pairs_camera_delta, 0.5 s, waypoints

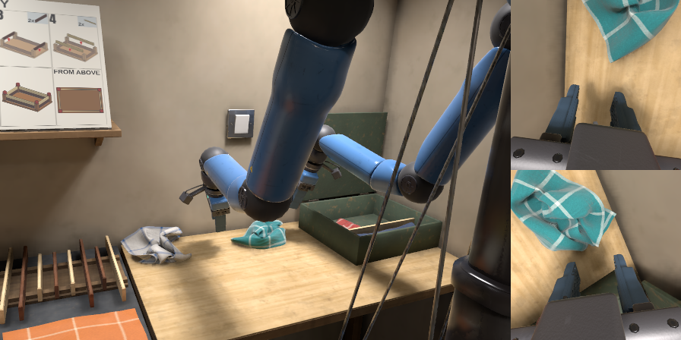R 112 89 1318, -34 80 49, -14 -56 81, 44. L -105 147 1238, -1 76 65, 28 63 -72, 41. Base. Camera 549, 5 -96 -26

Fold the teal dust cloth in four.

R: position x=+0 y=+0 z=+0 rotation rx=+0.0 ry=+0.1 rz=+0.0 | L: position x=+47 y=+13 z=+36 rotation rx=-11.8 ry=-22.7 rz=-11.8 grip=-3 | base forward=+0 left=+0 turn_left=+0.0
